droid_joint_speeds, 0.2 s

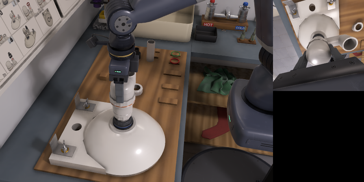R joints -24 37 71 0 71 19, 522 207 994, 0 0 -100, 10 -100 0, 66. Torso joints 490. Base. Camera 369 777 1494, 14 -75 -65, -98 -21 2

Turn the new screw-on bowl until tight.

[0.00, 0.00, 0.00, 0.00, 0.00, 0.02, 0.49, 0.000, 0.000, 0.000, 0.00]
